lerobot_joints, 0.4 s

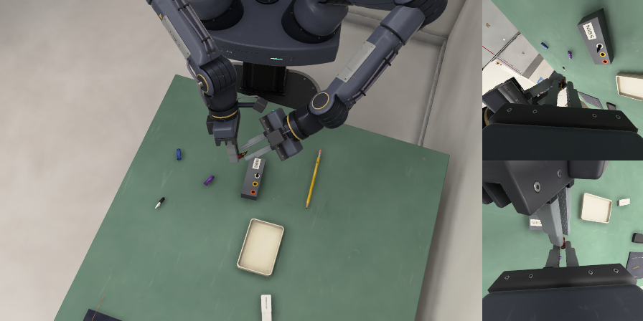R joints -7 45 25 82 -44 46 -48, 586 6 971, 35 23 -91, 93 6 37, 11. L joints 22 44 37 91 11 32 -46, 578 38 984, 29 -76 -58, 67 60 -45, 16. Torso joints 494. Camera 1280 125 2250, -47 -7 -88, -16 99 1
{"right_j1.pos": -7.5, "right_j2.pos": 45.2, "right_j3.pos": 25.0, "right_j4.pos": 82.3, "right_j5.pos": -44.0, "right_j6.pos": 46.2, "right_j7.pos": -47.6, "right_grip.pos": 10, "left_j1.pos": 22.0, "left_j2.pos": 43.7, "left_j3.pos": 36.8, "left_j4.pos": 90.9, "left_j5.pos": 11.1, "left_j6.pos": 31.8, "left_j7.pos": -45.7, "left_grip.pos": 14, "t1.pos": 493.9}

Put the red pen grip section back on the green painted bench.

{"right_j1.pos": -7.5, "right_j2.pos": 45.2, "right_j3.pos": 24.9, "right_j4.pos": 82.3, "right_j5.pos": -44.0, "right_j6.pos": 46.2, "right_j7.pos": -47.6, "right_grip.pos": 0, "left_j1.pos": 28.9, "left_j2.pos": 48.5, "left_j3.pos": 48.7, "left_j4.pos": 90.7, "left_j5.pos": -7.0, "left_j6.pos": 31.7, "left_j7.pos": -84.7, "left_grip.pos": 14, "t1.pos": 493.9}
